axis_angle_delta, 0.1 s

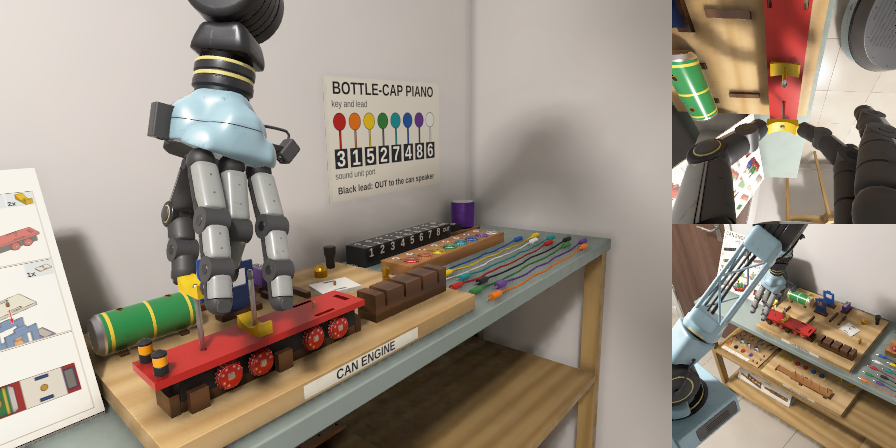R 666 261 159, -2 25 -97, -99 -10 -1, 39, tips 0 -34 176, 30 100 175, 0 28 178, -30 99 175. Camera 229 402 280, 80 -57 -19, -59 -81 -6

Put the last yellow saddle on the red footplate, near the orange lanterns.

position: 0.0 0.0 -1.9; gripper: 2.4; thumb: 0.0 0.9 -0.2; index: 0.0 0.0 0.0; middle: 0.0 -1.1 -0.3; ring: 0.0 0.0 0.0
